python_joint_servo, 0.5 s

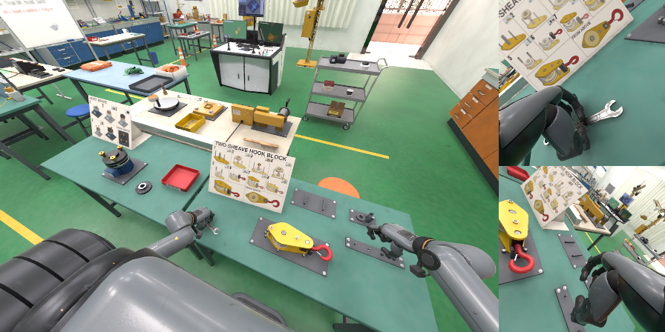R joints -5 55 -16 111 59 -49 -14, 494 -314 944, 0 1 -100, 81 58 1, 14, tips 17 25 108, 26 68 109, 6 43 75, -13 40 67. L joints -26 41 -21 98 11 -25 30, 363 364 780, -3 -1 -100, -100 3 3, 1, tips 17 -32 107, 25 -56 109, 6 -44 70, -13 -40 62. Torso joints 823. Base. Camera 123 31 1577, 63 27 -73, 40 -92 0
right.servo_j([-0.086, 0.960, -0.275, 1.939, 1.030, -0.856, -0.251])
right.gripper.move(0.014)
right.move_thumb(0.017, 0.025, 0.108)
right.move_index(0.026, 0.068, 0.109)
right.move_middle(0.006, 0.043, 0.075)
right.move_ring(-0.013, 0.040, 0.067)
left.servo_j([-0.458, 0.720, -0.374, 1.715, 0.188, -0.444, 0.520])
left.gripper.move(0.001)
left.move_thumb(0.017, -0.032, 0.107)
left.move_index(0.025, -0.056, 0.109)
left.move_middle(0.006, -0.044, 0.070)
left.move_ring(-0.013, -0.040, 0.062)
torso.move(0.823)
base.move(0.000, 0.000, 0.000)

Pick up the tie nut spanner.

right.servo_j([-0.087, 0.961, -0.274, 1.939, 1.031, -0.855, -0.251])
right.gripper.move(0.015)
right.move_thumb(0.017, 0.024, 0.108)
right.move_middle(0.006, 0.043, 0.074)
left.servo_j([-0.483, 0.748, -0.358, 1.780, 0.196, -0.477, 0.531])
left.gripper.move(0.000)
left.move_thumb(0.018, -0.035, 0.106)
left.move_index(0.025, -0.054, 0.108)
left.move_middle(0.006, -0.044, 0.067)
left.move_ring(-0.013, -0.041, 0.060)
